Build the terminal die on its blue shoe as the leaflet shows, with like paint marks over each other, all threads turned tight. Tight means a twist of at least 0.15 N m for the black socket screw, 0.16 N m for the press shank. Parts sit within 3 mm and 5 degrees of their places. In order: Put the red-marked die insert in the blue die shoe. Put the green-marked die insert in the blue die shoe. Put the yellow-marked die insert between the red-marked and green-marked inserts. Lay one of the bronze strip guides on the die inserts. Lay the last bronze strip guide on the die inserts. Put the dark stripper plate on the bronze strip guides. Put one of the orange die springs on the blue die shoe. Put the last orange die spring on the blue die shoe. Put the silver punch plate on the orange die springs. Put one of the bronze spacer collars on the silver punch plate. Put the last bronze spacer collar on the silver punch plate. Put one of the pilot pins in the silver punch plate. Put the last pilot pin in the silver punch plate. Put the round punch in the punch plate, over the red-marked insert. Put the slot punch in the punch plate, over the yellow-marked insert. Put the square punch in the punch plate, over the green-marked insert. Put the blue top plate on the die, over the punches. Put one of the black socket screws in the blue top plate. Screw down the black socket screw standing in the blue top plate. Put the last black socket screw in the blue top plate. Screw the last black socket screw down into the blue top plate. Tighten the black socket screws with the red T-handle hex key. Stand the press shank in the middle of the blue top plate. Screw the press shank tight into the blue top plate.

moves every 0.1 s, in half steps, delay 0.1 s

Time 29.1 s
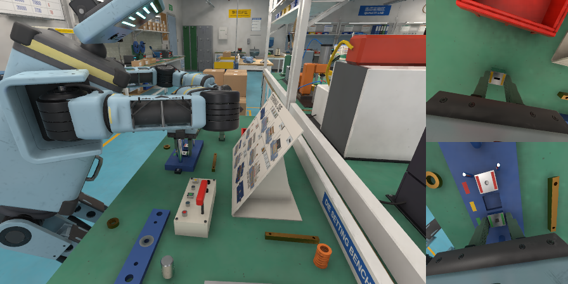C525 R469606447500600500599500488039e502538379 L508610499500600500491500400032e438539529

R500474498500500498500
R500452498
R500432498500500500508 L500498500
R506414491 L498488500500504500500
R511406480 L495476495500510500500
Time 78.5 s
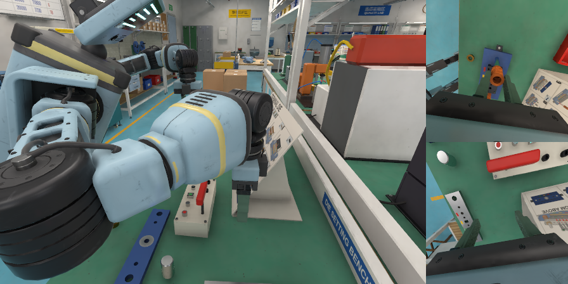C525 R515585343500600500506500600076e458537291 L471572479500600500599500488028e424520541

R526546411
R520548416e476500488
R514548425e480502489
R510542441e485502494
R505536454
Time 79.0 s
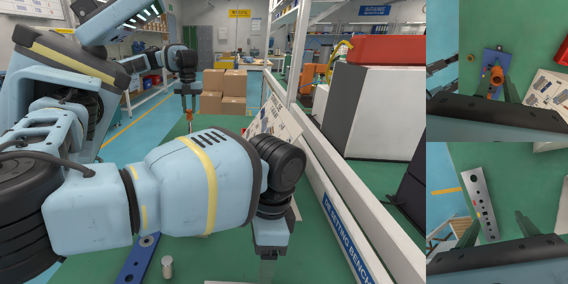C525 R521598319499600500503500600076e452536288 L471572479500600500599500488028e424521541

R500528474
R500518488
R499508496
hold
R500500500
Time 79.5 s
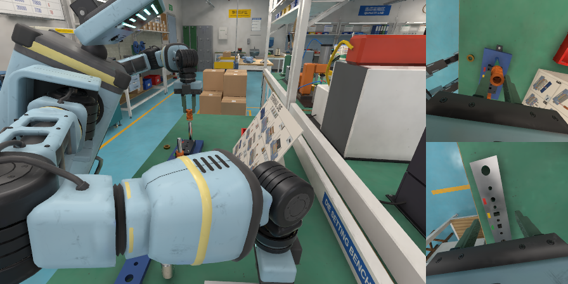C525 R521604312500600500503500600076e450536287 L471572479500600500599500488028e424521541

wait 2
L500506502
L499512504
L499516504
L500516502
L502518500
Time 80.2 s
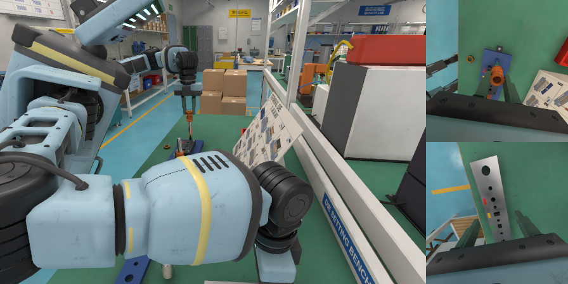C525 R521604312500600500503500600076e450536287 L471574480500600500599500488028e424522542

L502522500
L500534500
L500544500
L500550500
L500552500
